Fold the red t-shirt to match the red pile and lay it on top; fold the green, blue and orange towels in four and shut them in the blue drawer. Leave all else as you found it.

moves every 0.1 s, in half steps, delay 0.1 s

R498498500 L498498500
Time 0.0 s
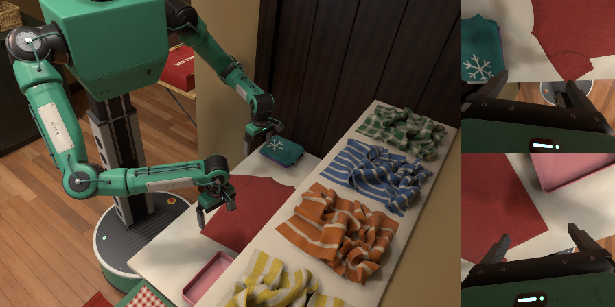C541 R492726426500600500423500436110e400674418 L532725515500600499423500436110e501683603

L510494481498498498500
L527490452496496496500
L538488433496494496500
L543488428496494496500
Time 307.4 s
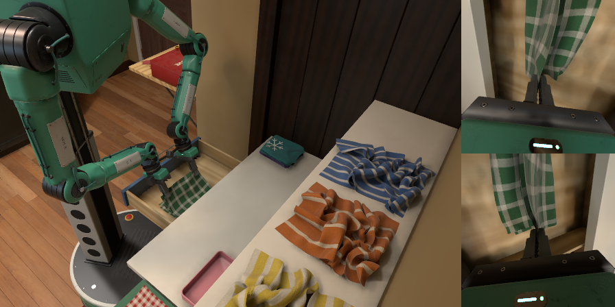C541 R440763484534591476575459448003e382681418 L466762516531591472431542560005e466648598

R494428495511500513500e499494464 L494428495513500515500
R494424495511500515500 L492426495513500515500
R492422495509500515500 L490424497513502515500e547450494
R488426499509500515500 L488426499515500515500
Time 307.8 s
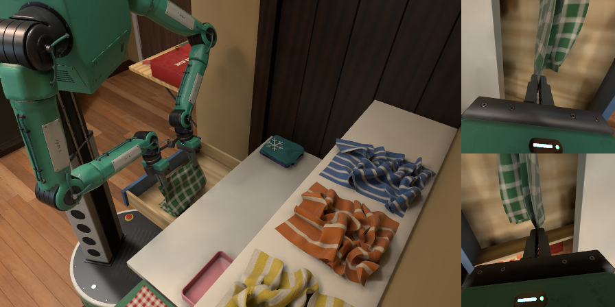C541 R439746483524596484579471446003e382680411 L465746515521596481428529563005e476637598

R488428501509500513500 L486428503515500515500
R481428508509500513500 L479428508514500517500
R473430514509500513500 L473430514512500517500
R468434517509500513500 L468434517513500515500
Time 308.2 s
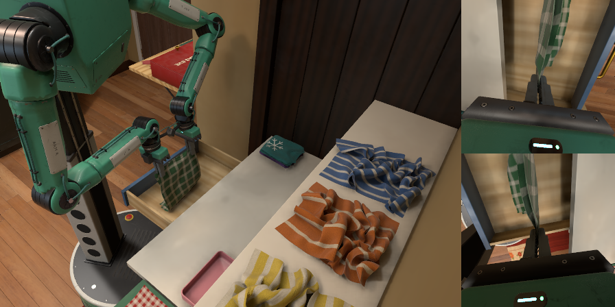C541 R436730484514599491581483444003e380679410 L462730517509599491426513565005e482628599

R466444519507500513500 L464444521513500513500e520466500
R464454523507500511500 L464454523513500515500e516472498
R464466523505500511500 L466466521513500515500
R462476523505500511500 L462476523513500513500
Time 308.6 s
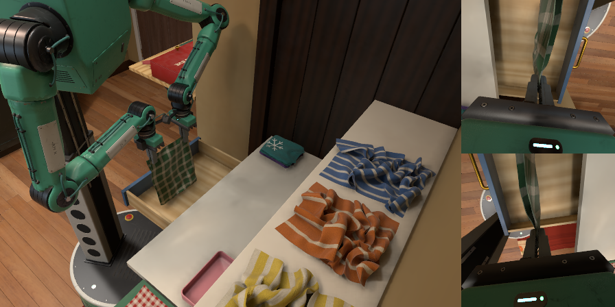C541 R428719489505600497582494444003e377680414 L454718522499600500425499566005e485622600

R464482523505500509500 L464482523511500511500
R477490514 L477490514
R490498503 L489496505504500502500
hold
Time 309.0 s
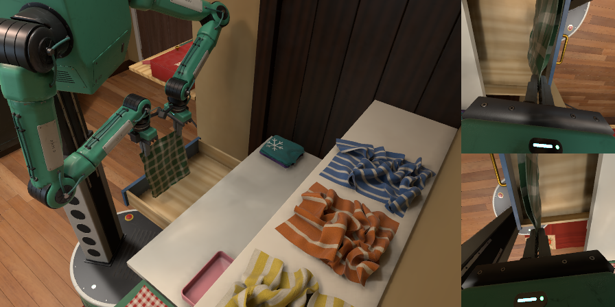C541 R423716493500600500583500444003e375680416 L449715526492600506425490566004e485622600

R498500498
hold
hold
hold
